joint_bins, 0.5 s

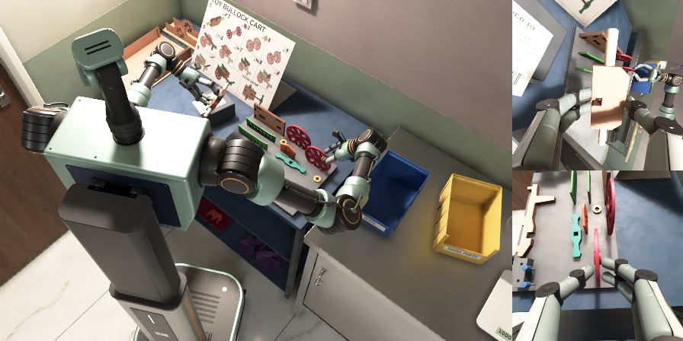R joints 3 50 77 85 -75 11, 479 -446 112, 27 51 -82, 88 -47 0, 11, tips 0 -14 145, 12 13 147, -12 13 147. L joints 44 -6 47 48 -97 85, 592 -1 181, -17 -78 -61, -13 -59 79, 42, tips 0 45 146, 12 -14 146, -12 -14 146. Torso joints 829. Base. Camera -459 -390 1367, 54 12 -83, 21 -98 0

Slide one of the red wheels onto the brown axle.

128 128 128 128 128 128 0 128 131 127 128 123 127 128 123 127 128 128 128 128 128 128 54 128 128 128 128 128 128 128 128 128 128 128 128 128
